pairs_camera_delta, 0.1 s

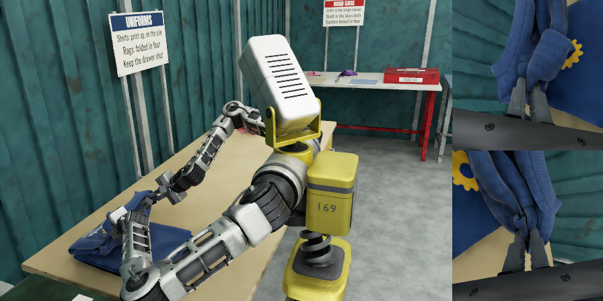R -262 170 1318, -74 43 52, -55 -83 -10, 9. L -342 244 1147, -48 23 85, 56 83 9, 8. Base. Camera 1620, -5 -93 -37

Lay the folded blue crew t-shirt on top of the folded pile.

R: position x=+14 y=+15 z=+0 rotation rx=+0.3 ry=-0.2 rz=+0.5 grip=-4 | L: position x=+14 y=+15 z=+0 rotation rx=+0.3 ry=-0.4 rz=+0.9 grip=-2
